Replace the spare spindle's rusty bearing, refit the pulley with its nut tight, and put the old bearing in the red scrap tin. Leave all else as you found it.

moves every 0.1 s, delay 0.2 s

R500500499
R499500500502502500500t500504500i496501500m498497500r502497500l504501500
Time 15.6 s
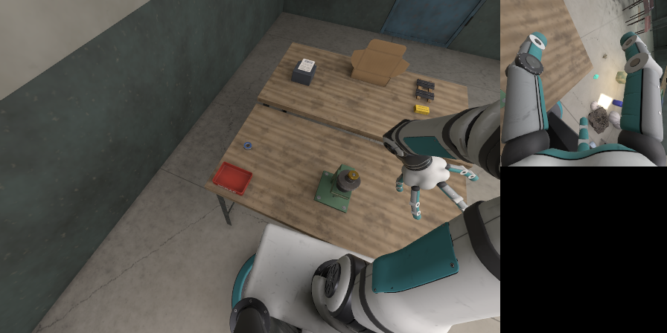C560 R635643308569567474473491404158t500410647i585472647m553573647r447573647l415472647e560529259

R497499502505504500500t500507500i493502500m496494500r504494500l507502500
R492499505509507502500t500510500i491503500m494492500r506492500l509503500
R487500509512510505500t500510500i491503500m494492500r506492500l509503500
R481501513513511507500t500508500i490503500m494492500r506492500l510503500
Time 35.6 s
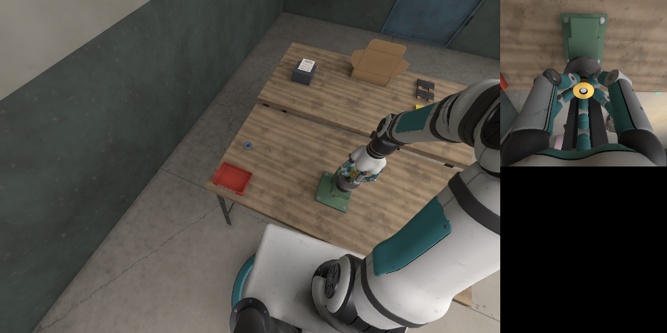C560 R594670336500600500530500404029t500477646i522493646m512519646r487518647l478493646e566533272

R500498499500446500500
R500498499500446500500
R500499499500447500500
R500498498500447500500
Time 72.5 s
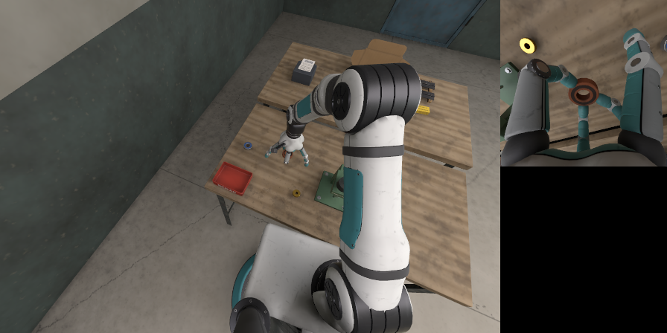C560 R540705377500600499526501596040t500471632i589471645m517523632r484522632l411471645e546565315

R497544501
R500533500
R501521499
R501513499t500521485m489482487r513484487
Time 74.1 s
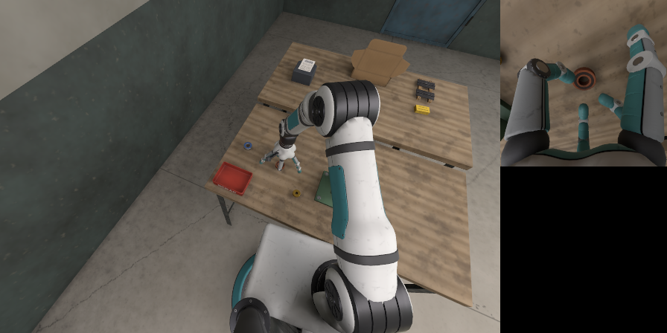C560 R537718379500600500526500596053t500466638i599468640m520528635r480528635l402468640e545572319

Ri507498493l492497493
Ri508497493
hold
Rt500495504i504499497m502503504r498503503l500501500
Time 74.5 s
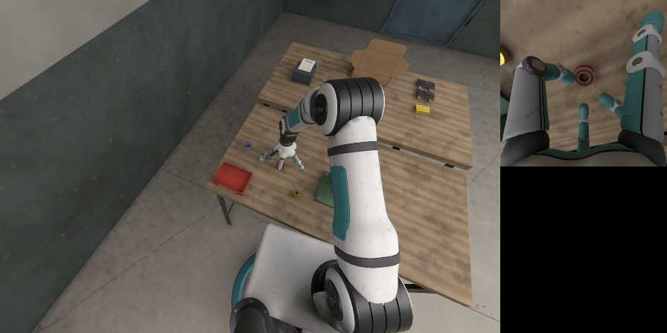C560 R537717379500600500526500596053t500466636i606465635m520528636r479529636l389464631e545572319

Rt500481510i494502505m511515510r489514509l507502505
Rt500465513i482506513m519527513r481526512l516505511
Rt500455507i477508515m525535508r475534508l520506512
Ri481506510m522530501r478530501l515505507
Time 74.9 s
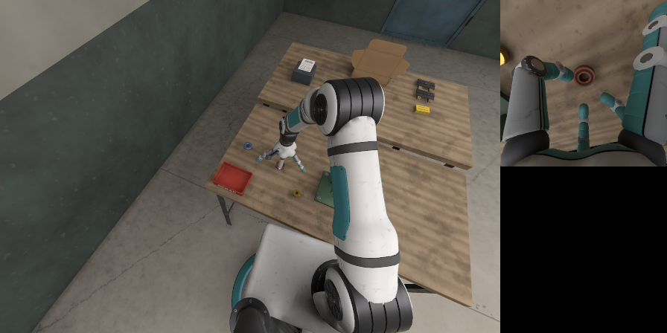C560 R537717379500600500526500596065t500459641i610464632m524532640r476533640l393466635e545572319

Rt500479497i489504505m514519497r486520497
Rr493509498
Rt500495499
Rr499501500
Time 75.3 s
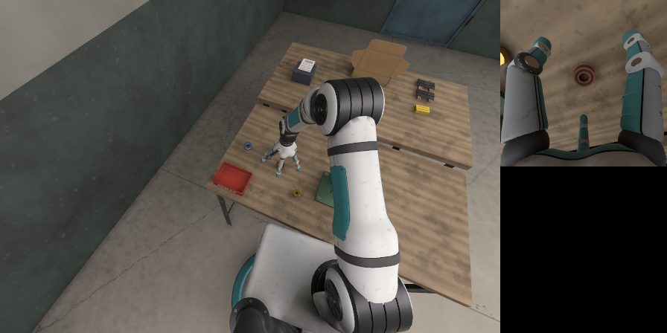C560 R537717379500600500527500596158t500413647i587472646m551571647r449571647l416473648e545572319

Rt500502500i498500500m500499500l501500500
R500496500500499500500t500510500i495501500m497496500r503497500l504501500
R498492502500498500500t500512500i493502500m495494500r505494500l507502500
R490489507501494500500t500511500i491503500m494492500r506492500l509503500
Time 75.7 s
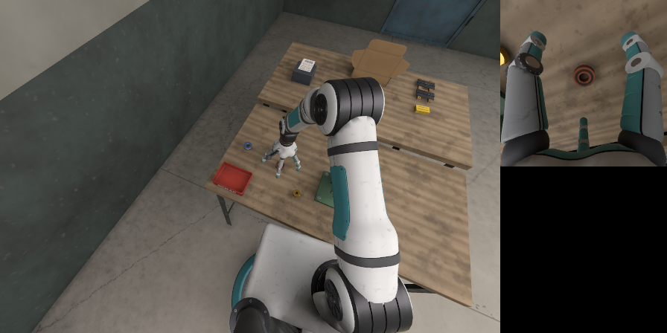C560 R537717379500600499526500596158t500411647i585472646m552571647r447573647l415472647e545572319

R481488513500489500500t500507500i490503500m494492500r506492500l510503500
R475490517500485500500t500505500i490504500m494492500r506492500l510503500
R472492519500483500500t500504500i490504500m494491500r506491500l510503500
R472494520500482500500t500504500i490504500m494491500r506491500l510504500
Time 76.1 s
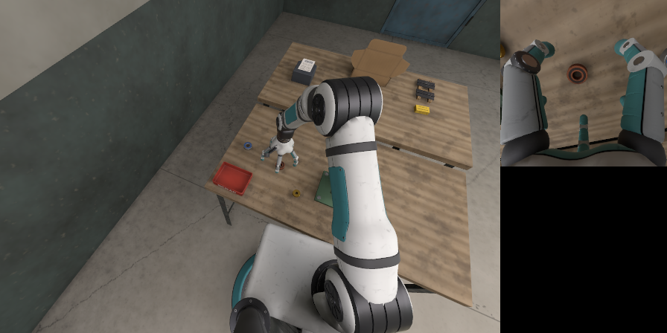C560 R533713383500600500518500598139t500424647i575475647m546563647r454564647l425476647e542571318

R473496520500482501500t500505500i489503500m493491500r506491500l511504500
R473497519501482501500t500507500i489503500m493491500r506491500l511504500
R474498518501482500500t500508500i489503500m493491500r506491500l511503500
R473499519500482500500t500508500i489504500m493491500r507491500l511503500
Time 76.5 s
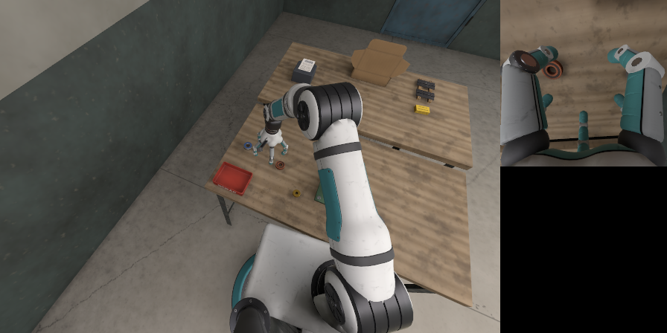C560 R521711392500600499491501600118t500430647i563480647m538552647r461554647l438480647e537577320

R473501520500482501500t500508500i489504500m493490500r507491500l511503500
R472503520501482501500t500508500i489504500m493490500r507491500l511504500
R471504520501483500500t500508500i489504500m493490500r507491500l511504500
R475507517500486500500t500509500i488504500m493490500r507490500l511504500
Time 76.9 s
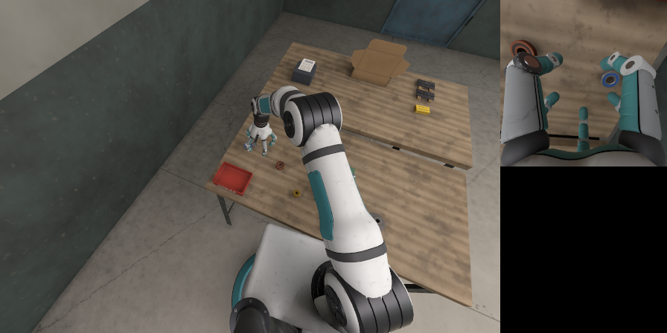C560 R508711401500600499462500592091t500441647i548485647m529540647r470542647l452484647e530588323

R482511513500489500500t500510500i495501500m497495500r504495500l505502500
R491511507501493501500t500511500i495501500m497496500r504495500l505502500
R496506502t500511500i497501500r503496500
R500501499t500503499i497501499m498497499r502497499l503501499
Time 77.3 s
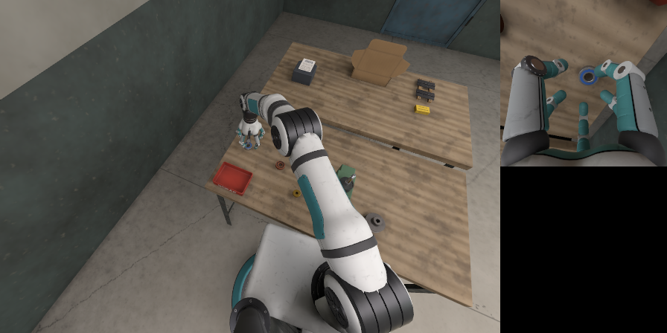C560 R499714408500600499445501584069t500451647i537488647m522531647r476533647l462488647e526599325

Rt500512496i482506493m489485493r511484493l518506493
Rt500503500i499500500m500500499r500499500l501500500
R500499499t500504499i496501499m498497499r503496499l505501499
Rt500499502i508497503m505508503r495507503l492497503
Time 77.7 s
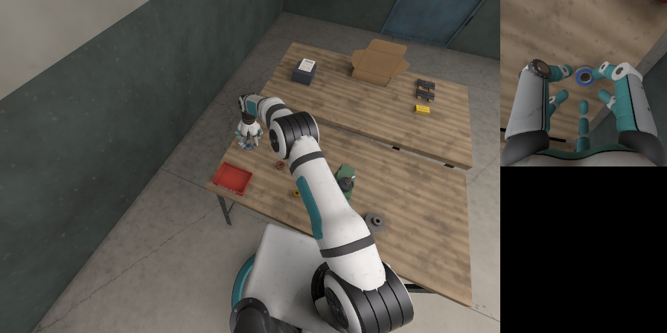C560 R497716409499600500443500582053t500461646i531490645m519526645r481526646l469490645e526601325

Rt500500501
R499505499m503504502
R497514499
R496521499
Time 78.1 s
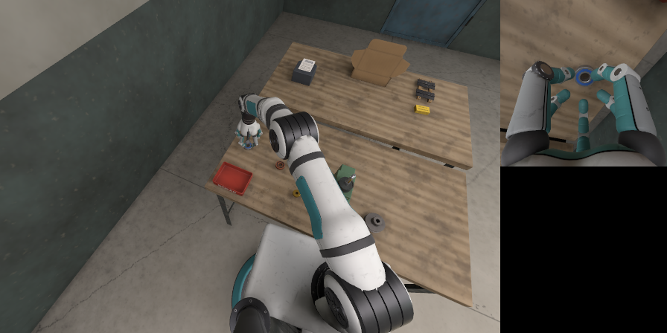C560 R497717409499600500443500582053t500464647i532489646m519527646r480527646l468489646e526601325

R498522499t500501500m500499500r501499500l501500500
R500518499t500505500i497501500m497496500r503496500l504501500
R501510499t500508500i493503500m495494500r505493500l507503500
R501503499t500510500i490504500m494492500r506492500l510503500
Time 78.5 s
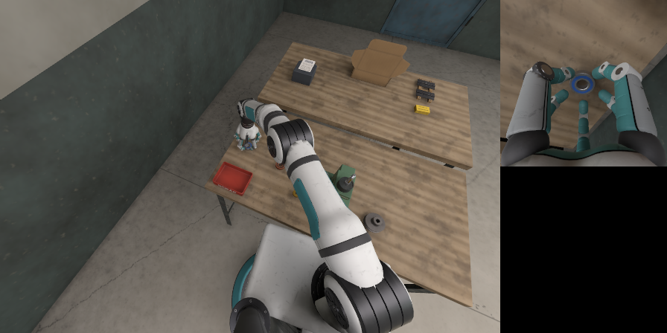C560 R496725409499600500443500582055t500464647i534489646m521529647r479529647l466489647e525609326

Rt500500499i490503500m497495500r504495500l505502500
R501500498t500503499i498500500m498497499r502497499l503501499
Rt500514494i484505492m489485491r511484491l517506491
Rt500524489i472510482m482475482r519474481l530510482
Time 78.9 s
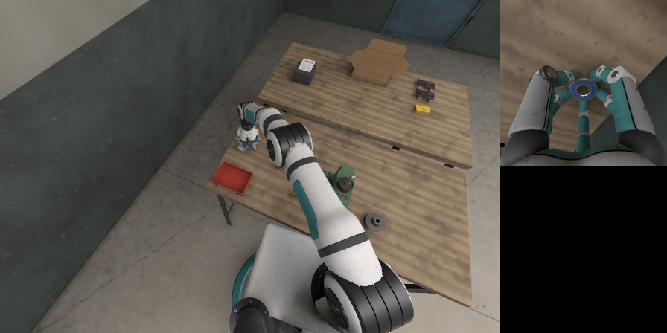C560 R496727410499600500443499582043t500470648i528491648m517524648r483524648l471491648e525612326

R501495498t500529484i465512475m478469475r523468474l537512475
R501489498l536511476
R503478497502499500500t500527484r522469475
R506471494504498501500i466512477
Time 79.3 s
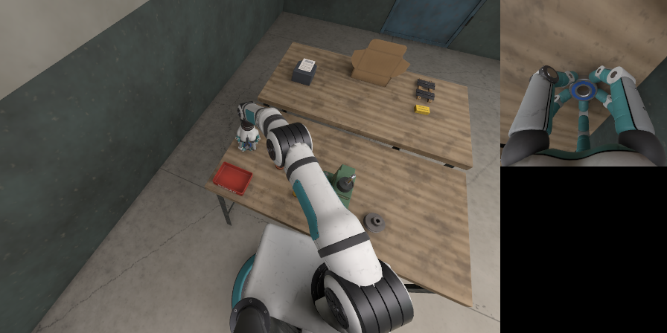C560 R496727409499600500443500582040t500472646i526491646m516523646r484523647l473492646e525611326

R511469491507497502500
R516473487510497503500
R519475484512497503500
R521475482514496503500
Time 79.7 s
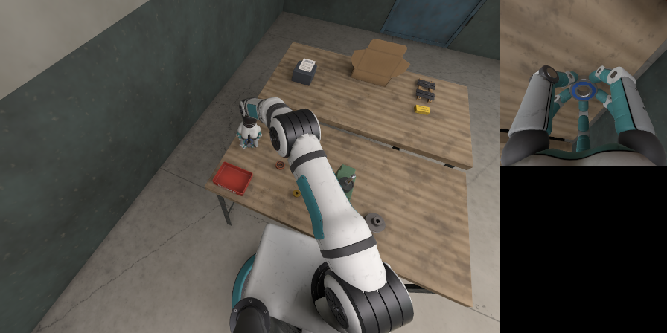C560 R499717407498600506441494581040t500473646i526491646m516523646r483523647l473492646e527595324

R524476480515496503500
R525478479516496503500
R524479480517496502500
R524480480518496501500
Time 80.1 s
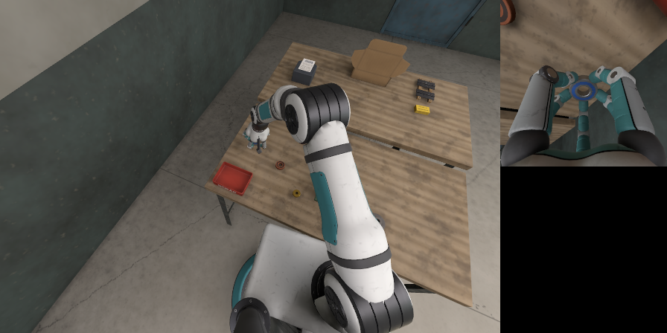C560 R508706400491595529437472573040t500473646i526491646m516523646r483523647l473492646e534568315

R524481480518496500500
R525482479518496499500
R527481479518496498500
R529480477517496497500
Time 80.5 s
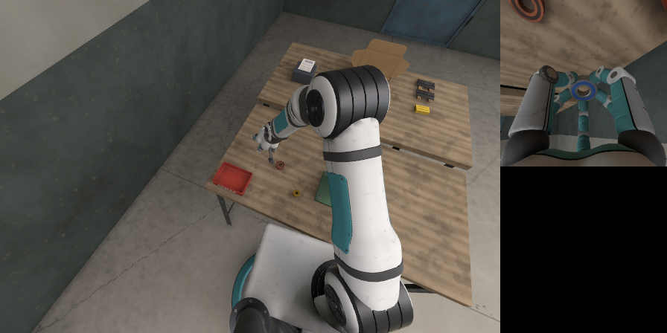C560 R517699394488586550434456561040t500473646i526491646m516523646r483523647l473492646e537559309

R531479476517496495500
R534477473514497492500
R537475471511497490500t500526485m480468475
R539475471507497489500
